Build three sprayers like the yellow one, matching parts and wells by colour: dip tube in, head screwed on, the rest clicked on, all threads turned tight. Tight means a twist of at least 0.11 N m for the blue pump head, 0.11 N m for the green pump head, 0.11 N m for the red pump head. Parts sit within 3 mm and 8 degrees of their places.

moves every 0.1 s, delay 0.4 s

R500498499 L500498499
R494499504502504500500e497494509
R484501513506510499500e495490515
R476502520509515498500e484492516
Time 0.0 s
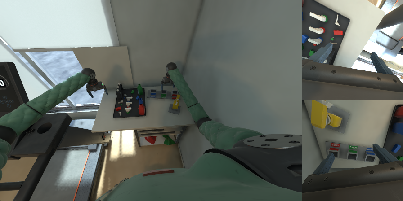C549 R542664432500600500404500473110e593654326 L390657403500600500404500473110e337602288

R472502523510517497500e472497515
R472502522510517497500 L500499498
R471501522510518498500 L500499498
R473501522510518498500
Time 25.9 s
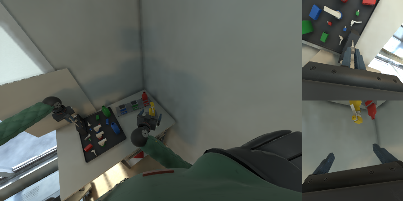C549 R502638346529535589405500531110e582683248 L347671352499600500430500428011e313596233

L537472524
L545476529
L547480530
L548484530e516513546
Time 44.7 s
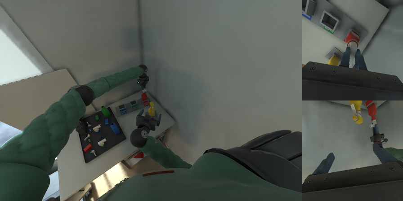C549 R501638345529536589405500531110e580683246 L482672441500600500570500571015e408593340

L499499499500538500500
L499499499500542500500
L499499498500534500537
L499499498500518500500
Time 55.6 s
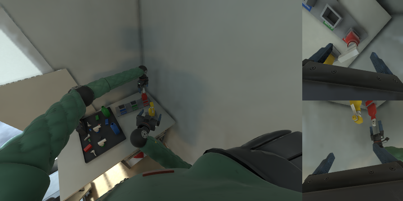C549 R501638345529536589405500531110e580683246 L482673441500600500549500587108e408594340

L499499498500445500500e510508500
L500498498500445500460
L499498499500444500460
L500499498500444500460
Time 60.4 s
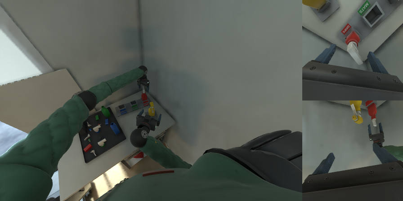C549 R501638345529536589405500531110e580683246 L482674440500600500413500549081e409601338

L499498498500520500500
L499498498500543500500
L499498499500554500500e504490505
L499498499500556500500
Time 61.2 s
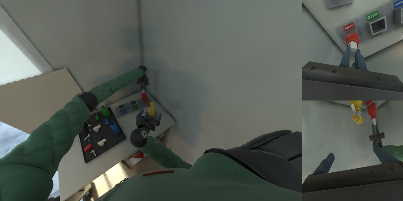C549 R501638345529536589405500531110e580683246 L482674440500600500405500530015e409602337

L500499498500556501500
L499498498500556501500e507492505
L499498498500556500500
L499498499500556500500
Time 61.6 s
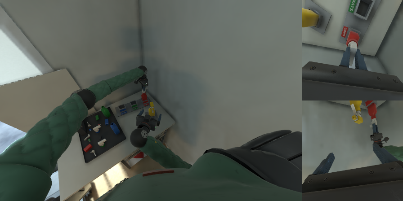C549 R501638345529536589405500531110e580683246 L482674441500600500455500589015e408598339

L499498499500556501500e509493505
L500498499501554501500
L499498499501546500500
L499498499501535500500
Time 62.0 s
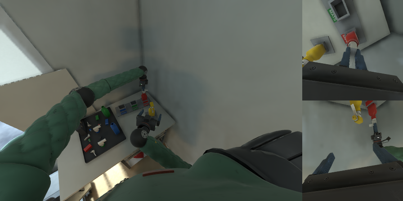C549 R501638345529536589405500531110e580683246 L482674440500600500532500595015e408595340

L499498499500520500500
L499498499500510500500
hold
hold
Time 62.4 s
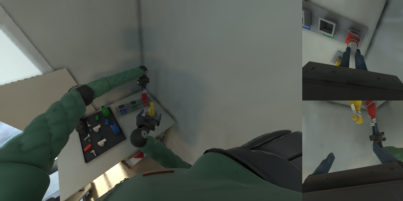C549 R501638345529536589405500531110e580683246 L482674440500600500587500549015e408593341

L499498499500506500500
L499498499500509500500e508497503
L499498499500511500504
L499498499501512500500
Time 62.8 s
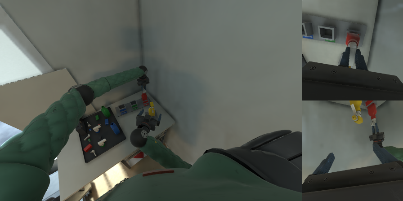C549 R501638345529536589405500531110e580683247 L482674441500600500594500535017e408592341

L499498499501510500500
hold
hold
hold
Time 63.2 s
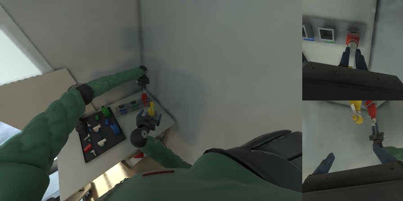C549 R501638345529536589405500531110e580683247 L482674441500600500596500529017e408591341

hold
L499498498500503500521
hold
hold
hold
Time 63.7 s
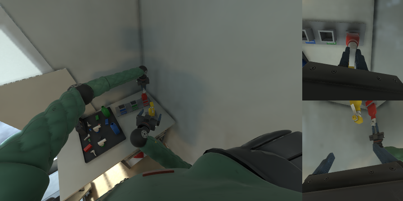C549 R500638345529536589405500531110e580683247 L482674441500600500597500524018e408591341

hold
hold
L499491497
L496478495500499499500
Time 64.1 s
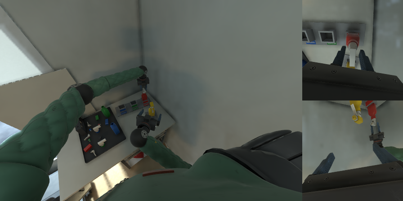C549 R501638345529536589405500531110e580683246 L482674440500600500598500522039e408591341

L489470487499498498500
L477474476498497498500
L467482466497496497481e456497486
L461489460496495496500
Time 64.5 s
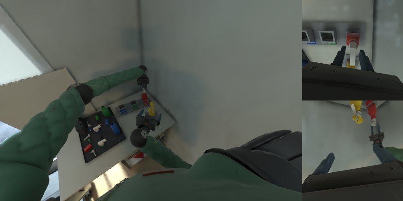C549 R501638345529536589405500531110e580683246 L482672440500600500598500521039e407591341

L460495456495494496500
L460499455495494496500
L460500455495494496500
L460502455495495496500e455508468
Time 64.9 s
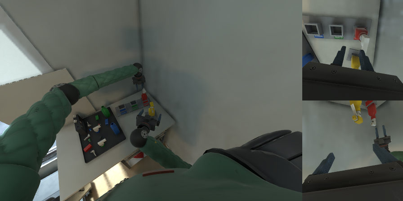C549 R500638345529536589405500531110e580683246 L472663430504600497597497526039e392588337

L461505454495495497500e457506467
L461505455495494497500e459504466
L461507455495494497500
L461507455495494496500
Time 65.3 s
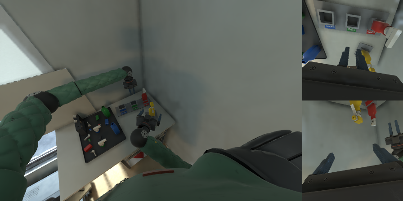C549 R501638345529536589405500531110e581683247 L456663413509599492594494534020e371590326

L463509454495495496500
L463509455495495497500
L464510455495495497500e470503461
L464510455494495497500e471501460
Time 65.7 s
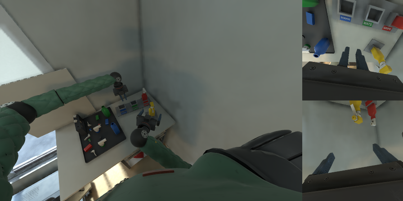C549 R501638345529535589405500531110e581683247 L440666396514598487591492542020e352591312

L465512454494495497500e473501459
L465513454494495498500
L466513455495495498500
L467514455495495497500
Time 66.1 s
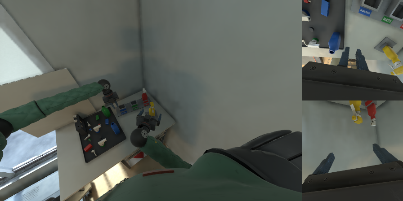C549 R501638345529535589405500531110e581683247 L425670378520596482587491549020e337594295

L468515455495495497500
L469516454494495498500e483497461
L470517455494495498500e485496463
L471519455494495498500e487497463
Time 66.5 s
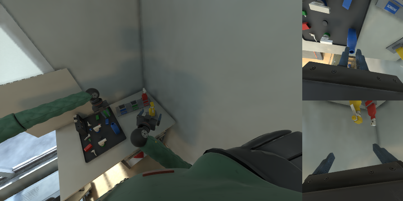C549 R501638345529535589405500531110e581683247 L410676360525594476583492555020e326594277

L472522454495495498500e489499463
L475523454495495498500e491499465
L477526453494495498500e493501468
L481529455494496498500e495502473
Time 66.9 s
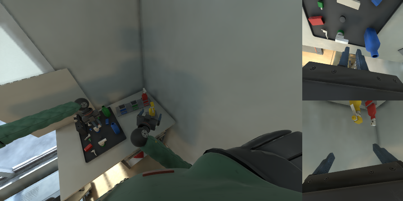C549 R501638346529535589405500531110e582683248 L397683342531591471578493562020e318592259

L487531458495496498500
L494532464495496498500
L501530471495496499500
L506526479496497499500
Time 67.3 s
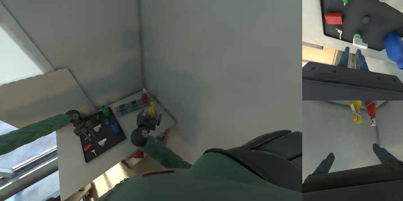C549 R501638346529535589405500531110e582683248 L386694324536587466573496568020e313591244

L507518486
L504508493
hold
L501498499500500500500
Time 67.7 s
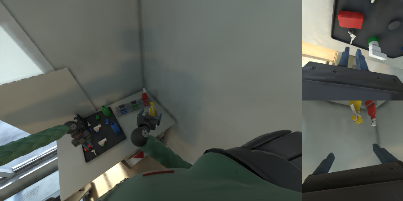C549 R502638346529535589405500531110e582683249 L384707311540584462570499572020e313594236

hold
L502501499498500498500
L504506498494500493500
L507512495492500491500
L511517491494500494500
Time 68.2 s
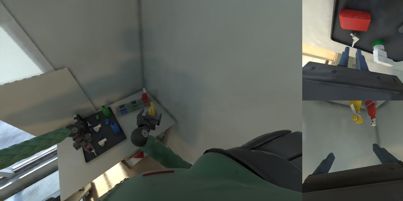C549 R502638346529535589405500531110e582683248 L384711308540583462569500572020e313596236

L513519488497500497500e507513508
L513516489
L509510492
hold
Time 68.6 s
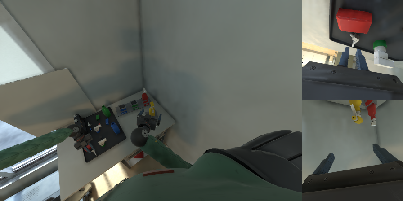C549 R501638346529535589405500531110e582683249 L385713307546577456569500572020e315599238

hold
hold
L501499500500500500480
hold
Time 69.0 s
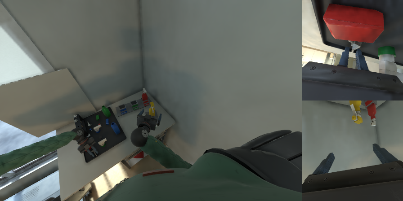C549 R502638346529535589405500531110e582683248 L390721303549574454569500573020e317604239

hold
L501498499
hold
hold
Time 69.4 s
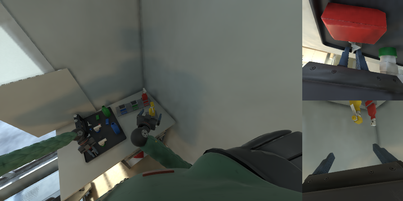C549 R501638346529535589405500531110e582683248 L390721303549574454569500573020e317604239

hold
hold
hold
hold
hold
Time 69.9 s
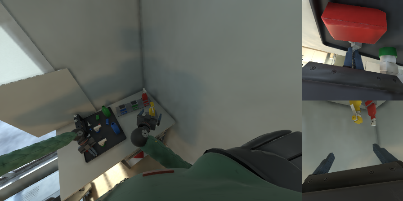C549 R501638346529535589405500531110e582683248 L390721303549574454569500573004e317604239

hold
L502499500
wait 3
L502482500497494503500
L504465503493487506500
L508455509489479509500
L514456515486473511500e494484502
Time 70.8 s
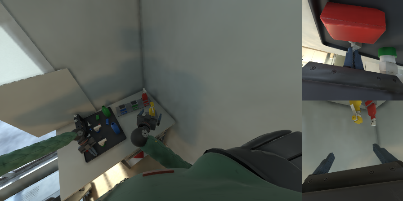C549 R501638346529535589405500531110e582683248 L390721303549574454569500573004e317604239

L520459522483470512500e497488510
L523463527483470512500e499492515
L526467531482470511500e502497519
L527472532482470510500e504500522
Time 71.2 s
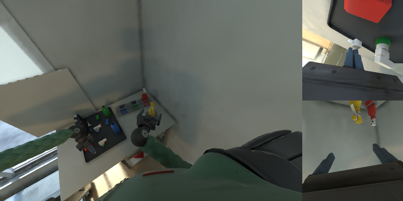C549 R502638346529535589405500531110e582683248 L392708306551574457551514585004e315599237

L528474534482470510500e506502525
L529477534482470510500e507502527
L530479535482471509500e508502529
L530481535481471509500
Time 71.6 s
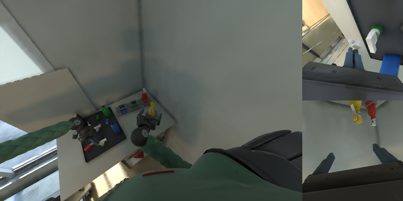C549 R501638346529535589405500531110e582683248 L402694317556574462508541591004e314595241

L530483537480471508500
L530484538480470508500
L531486538480471507500e513503534
L532487537480471507500e514501536
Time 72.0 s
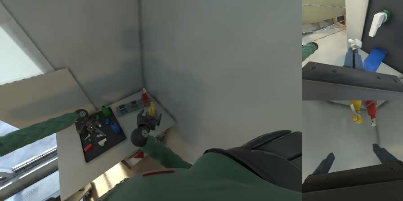C549 R501638346529535589405500531110e582683248 L413685331560573467466561572004e316595251

L531488538479471507500e516501537
L531489538479471506500e517502535
L531491538478471505500e519502536
L532492539478471505500
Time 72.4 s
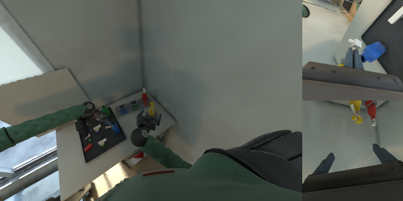C549 R501638346529535589405500531110e582683248 L426679347565571472437571532004e321596264

L532493540478471505500
L531495539478472504500
L532495540477472503500e525500537
L530497538477472503500e526499537
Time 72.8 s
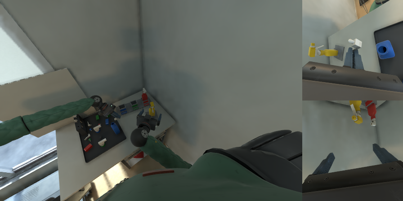C549 R501638346529535589405500531110e581683248 L438676362569569478428566482004e327596278

L531498539476472503500e528499537
L531500539476472502500e530502535
L531501539476473501500e532503534
L531503540476473501500e534503534
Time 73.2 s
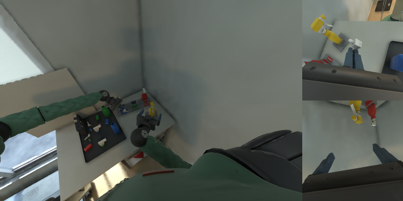C549 R501638345529535589405500531110e581683247 L451674378572567483440549437004e336596292

L530505540476473501500e535504532
L529508538476474500500e537506530
L529510538475474499500e539508528
L527512537476474499500e541509529
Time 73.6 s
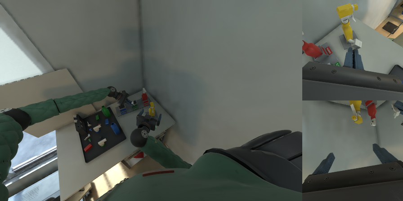C549 R501638345529535589405500531110e581683247 L463675394576564489470519406004e347595305

L524515533478477499500e539511524
L520515529480479499500e537512520
L516515522483483498500e533514515
L512513517486486498500
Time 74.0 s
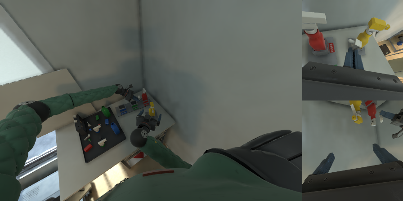C549 R501638345529536589405500531110e581683247 L475679410579562495506484401004e361596317

L506509509492492499500
hold
hold
L500498498
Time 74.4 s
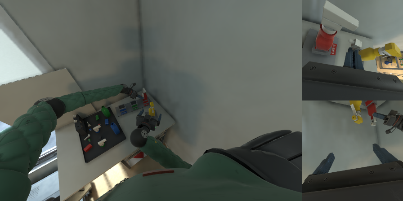C549 R501638345529536589405500531110e580683247 L482685421580559500531458415004e374599324

hold
hold
L507498502
L513498505
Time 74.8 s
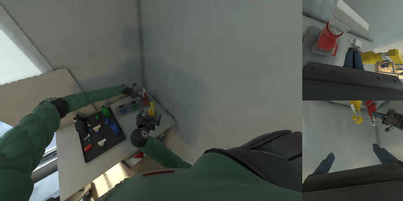C549 R501638345529536589405500531110e580683247 L483687423581559501535454418004e377601326

L516498506
L511498506500499501500
L507497504
L501497502
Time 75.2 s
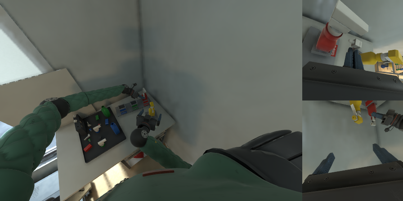C549 R501638345529535589405500531110e581683247 L485687424581559501535454418004e378601326

L498498502
L497498503
L497498505499500499500
L497498505
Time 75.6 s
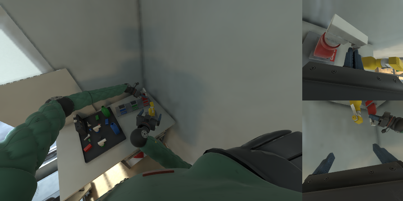C549 R501638345529536589405500531110e580683247 L489687426580560501536454419004e382601328

L498497506498500499500
L498496506497500499500
L499496503
hold
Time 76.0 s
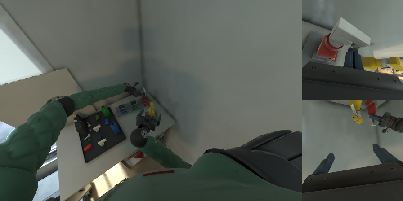C549 R501638345529536589405500531110e580683247 L488687428581559501535453419004e383601329

hold
L500499497502500501500
L501500496503500501511
L501500496503500501500
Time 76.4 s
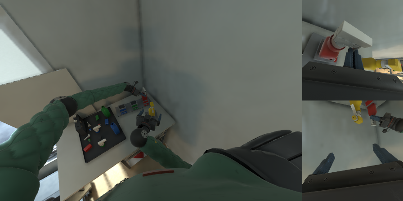C549 R501638345529536589405500531110e580683247 L487686430581558499535450420004e386602329

hold
hold
L499497499
L494493499
L487489498
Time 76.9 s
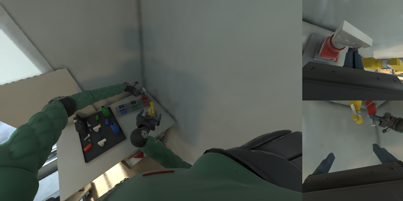C549 R501638345529536589405500531110e580683247 L487687430581559501535453419004e385602329

L483486498
L481485498501500500540
L485486501505500500540
L488488504511499500540
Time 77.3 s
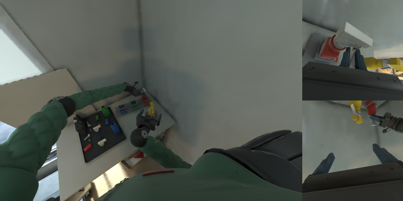C549 R501638345529536589405500531110e580683247 L486686429580559501535454419015e384601329

L493489507517498499540
L495488509521497499524
L497491509520497499500
L500493509517497499500
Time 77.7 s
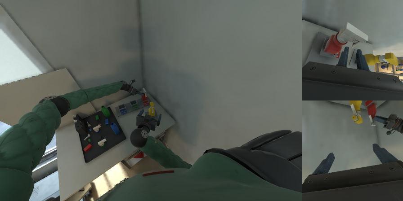C549 R501638345529536589405500531110e580683247 L480681430580559503536456418034e377599327

L508501508511498499500
L515505507507499499500
L517506506
L513506504501500500460
